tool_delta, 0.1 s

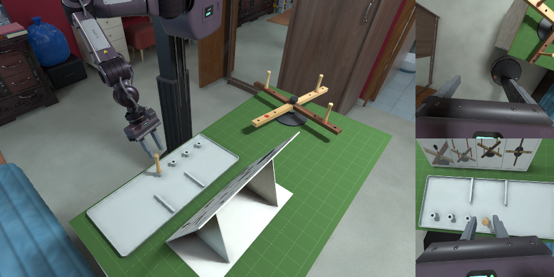R -181 627 642, 35 91 -23, -56 0 -83, 36. L 394 400 1461, 0 100 0, -49 0 -87, 110. Base. Camera 761, 0 67 75, 100 0 0

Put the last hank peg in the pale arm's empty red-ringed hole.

R496500508 L500500500 B500500500
